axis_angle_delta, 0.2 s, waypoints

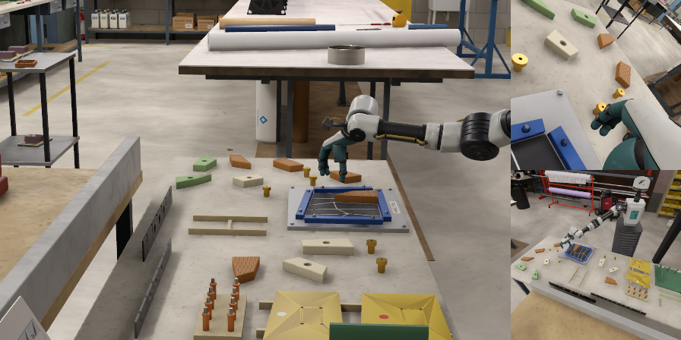R 431 -752 842, 0 0 -100, 29 -96 0, 65, tips 15 7 125, 23 87 126, 6 87 126, -10 40 66, -21 39 59. Base. Camera 1169 1372 1473, -23 -94 -27, -97 23 1

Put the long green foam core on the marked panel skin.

position: 0.0 0.0 0.0; gripper: 6.5; thumb: 0.0 0.0 0.0; index: 0.0 0.0 0.0; middle: 0.0 0.0 0.0; ring: 0.0 0.0 -0.1; little: 0.1 0.0 -0.1
base: -0.7 -1.2 0.7
